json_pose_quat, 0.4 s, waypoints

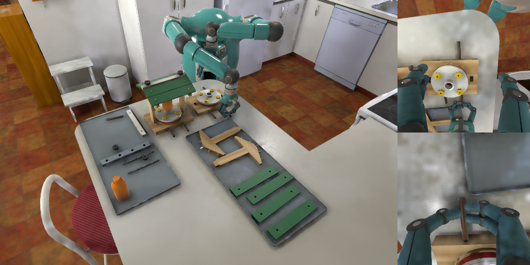R 533 73 8, 0 1 -100, 43 -90 -1, 4, tips 0 -12 129, 12 9 130, -12 10 130. L 322 -14 149, -1 0 -100, -36 93 0, 126, tips 0 75 145, 12 -74 147, -12 -74 147. Base. Camera 1575 -104 874, -72 1 -69, 2 100 0
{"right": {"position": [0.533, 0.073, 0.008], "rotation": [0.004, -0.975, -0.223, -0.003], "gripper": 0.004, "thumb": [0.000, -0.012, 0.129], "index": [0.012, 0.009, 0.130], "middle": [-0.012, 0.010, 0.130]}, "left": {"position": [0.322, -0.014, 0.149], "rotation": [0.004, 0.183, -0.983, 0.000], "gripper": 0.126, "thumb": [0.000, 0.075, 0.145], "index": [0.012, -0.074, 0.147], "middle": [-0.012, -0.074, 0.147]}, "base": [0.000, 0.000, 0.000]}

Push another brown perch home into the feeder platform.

{"right": {"position": [0.533, 0.073, 0.007], "gripper": 0.000, "thumb": [0.000, 0.003, 0.120], "index": [0.012, -0.007, 0.119], "middle": [-0.012, -0.003, 0.121]}, "left": {"position": [0.319, -0.066, 0.052], "rotation": [0.004, 0.183, -0.983, 0.003]}}
